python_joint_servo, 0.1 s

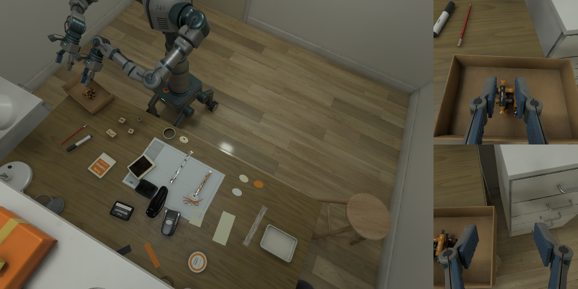R joints 52 58 -52 124 29 -72 -121, 571 -264 129, 78 2 -63, 2 -100 -1, 70. L joints 69 1 -78 95 11 -97 -101, 565 -105 115, 79 1 -61, 1 -100 0, 23. Torso joints 277. Base. Camera 767 855 1099, -35 -20 -92, -63 78 8
right.servo_j([0.907, 1.011, -0.902, 2.161, 0.501, -1.249, -2.120])
right.gripper.move(0.070)
left.servo_j([1.208, 0.012, -1.359, 1.653, 0.190, -1.685, -1.757])
left.gripper.move(0.023)
torso.move(0.277)
base.move(0.000, 0.000, 0.000)

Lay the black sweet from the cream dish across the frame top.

left.servo_j([1.235, -0.015, -1.337, 1.684, 0.211, -1.759, -1.759])
left.gripper.move(0.063)
